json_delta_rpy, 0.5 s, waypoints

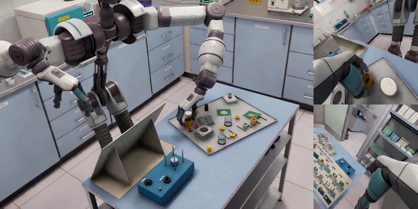R 447 -499 465, -1 1 -100, 94 35 0, 119, tips 21 -14 152, 30 130 154, 6 130 155. L 461 151 39, -1 0 -100, 25 97 0, 51, tips 21 -22 153, 34 -94 155, 9 -94 154. Base. Camera 1390 -997 1075, -60 60 -53, 74 67 -8

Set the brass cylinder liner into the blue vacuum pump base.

{"right": {"thumb": {"thumb_x": -0.1, "thumb_y": 0.1, "thumb_z": 0.0}, "index": {"index_x": 0.0, "index_y": -0.1, "index_z": 0.0}, "middle": {"middle_x": -0.1, "middle_y": -0.1, "middle_z": 0.0}}, "left": {"position": {"x": 0.1, "y": 0.1, "z": 0.1}, "grip": 0.29, "thumb": {"thumb_x": 0.1, "thumb_y": -6.9, "thumb_z": 0.0}, "index": {"index_x": 0.0, "index_y": 12.0, "index_z": 0.0}, "middle": {"middle_x": 0.0, "middle_y": 10.0, "middle_z": 0.0}}, "base": {"forward": 0.0, "left": -0.2, "turn_left": 0.0}}
